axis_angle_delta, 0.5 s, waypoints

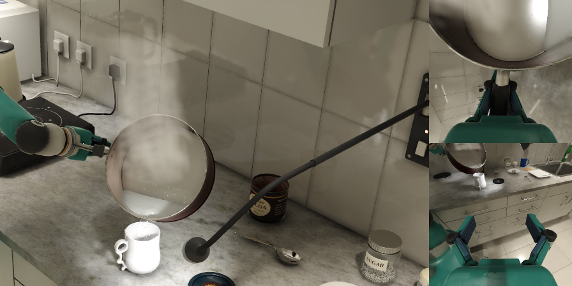R 395 -57 175, 31 92 -24, 95 -32 2, 96. L 225 510 233, 3 91 -41, 13 -41 -90, 4. Camera 1387 -473 1029, -58 68 -45, 73 67 8

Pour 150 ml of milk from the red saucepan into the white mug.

right position: 0.0 -0.1 0.0
left position: -0.2 0.3 0.2; rotation: -0.29 -0.96 0.00 4.1; gripper: 0.0
